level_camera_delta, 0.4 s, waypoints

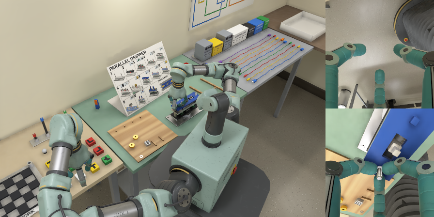R 101 1028 1138, 0 100 0, 66 0 -75, 10, tips 0 -13 133, 11 6 132, -11 6 133. L -262 831 562, 0 100 0, 55 0 84, 50, tips 0 33 147, 29 -16 147, -29 -17 146. Base. Camera 1130, 2 67 74, 100 -3 0

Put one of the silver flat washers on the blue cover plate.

R500501500500500500499t500499500i500500500m500501500 L500500500500500500501t500500500i500500500m500500500 B500500500
